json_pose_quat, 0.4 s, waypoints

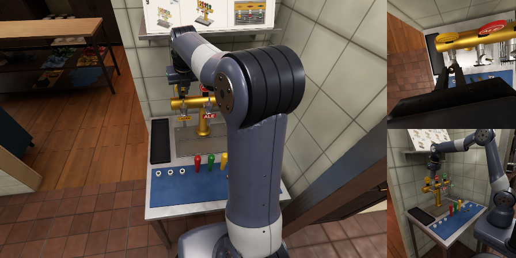R 599 108 344, 27 3 -96, 12 -99 0, 17. Base. Head -8 47. Camera 20 143 756, 67 -9 -74, -13 -99 0
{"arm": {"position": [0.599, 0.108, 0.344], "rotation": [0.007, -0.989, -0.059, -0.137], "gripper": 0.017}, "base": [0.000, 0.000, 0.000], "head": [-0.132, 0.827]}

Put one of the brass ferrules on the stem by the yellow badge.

{"arm": {"position": [0.600, 0.108, 0.337], "gripper": 0.010}}
